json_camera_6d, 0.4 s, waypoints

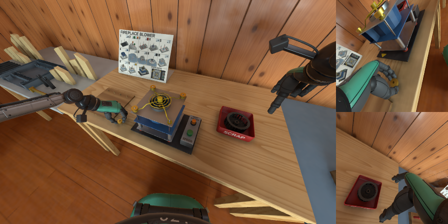R 350 -41 367, 1 66 75, 63 -59 51, 96, tips 15 -12 123, 23 106 124, 6 106 126, -10 40 66, -22 39 60. L -250 44 580, 1 65 76, -90 34 -27, 21, tips 15 -27 125, 24 -63 126, 6 -63 126, -10 -40 66, -21 -39 60. Base. Head 4 41. Camera 481, -1 -66 -75
{"right": {"position": [0.350, -0.041, 0.367], "rotation": [-0.780, -0.465, 0.419, 0.626, -0.591, 0.509], "gripper": 0.096, "thumb": [0.015, -0.012, 0.123], "index": [0.023, 0.106, 0.124], "middle": [0.006, 0.106, 0.126], "ring": [-0.010, 0.040, 0.066], "little": [-0.022, 0.039, 0.060]}, "left": {"position": [-0.250, 0.044, 0.580], "rotation": [0.433, 0.685, -0.585, -0.901, 0.337, -0.272], "gripper": 0.021, "thumb": [0.015, -0.027, 0.125], "index": [0.024, -0.063, 0.126], "middle": [0.006, -0.063, 0.126], "ring": [-0.010, -0.040, 0.066], "little": [-0.021, -0.039, 0.060]}, "base": [0.000, 0.000, 0.000], "head": [0.070, 0.717]}

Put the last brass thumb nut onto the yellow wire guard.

{"right": {"position": [0.350, -0.041, 0.367], "rotation": [-0.780, -0.465, 0.419, 0.626, -0.591, 0.509], "gripper": 0.096, "thumb": [0.015, -0.012, 0.123], "index": [0.023, 0.106, 0.124], "middle": [0.006, 0.107, 0.125], "ring": [-0.010, 0.040, 0.066], "little": [-0.021, 0.039, 0.060]}, "left": {"position": [-0.250, 0.040, 0.574], "rotation": [0.433, 0.685, -0.586, -0.901, 0.337, -0.272], "gripper": 0.004, "thumb": [0.016, -0.044, 0.120], "index": [0.023, -0.055, 0.123], "middle": [0.006, -0.056, 0.122], "ring": [-0.010, -0.040, 0.062], "little": [-0.020, -0.040, 0.056]}, "base": [0.000, 0.000, 0.000], "head": [0.070, 0.716]}
